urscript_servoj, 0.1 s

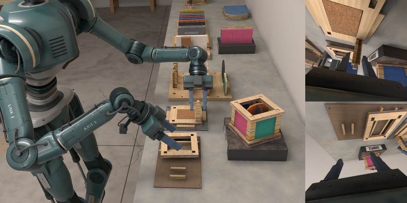R joints 30 38 -29 109 41 -71 14, 553 -197 131, 63 28 -73, -40 92 0, 82. L joints 44 17 -30 67 69 -80 -60, 581 86 68, 12 -66 -74, 98 18 0, 36. Torso joints 485. Base. Camera 759 -1009 758, -27 82 -51, 96 27 -6
servoj([0.5265, 0.6651, -0.5014, 1.9029, 0.7104, -1.2396, 0.2375]) # right
rq_move(65) # right
servoj([0.7700, 0.2971, -0.5154, 1.1716, 1.2038, -1.3908, -1.0544]) # left
rq_move(171) # left
set_torso([0.485])
set_base([0.000, 0.000, 0.0000])

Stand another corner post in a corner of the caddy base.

servoj([0.7697, 0.3248, -0.5012, 1.2073, 1.2189, -1.4187, -1.0419]) # left
